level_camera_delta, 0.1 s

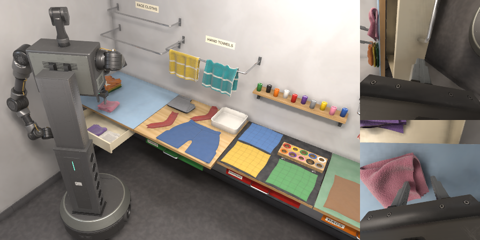R -607 1290 1960, -7 99 12, -93 -11 34, 52. L -791 1403 1685, 56 50 66, -30 86 -41, 0. Base. Camera 2112, 2 60 80, 100 -3 0

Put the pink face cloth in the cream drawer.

R512479496501500502496 L500500500500500500501 B500500500
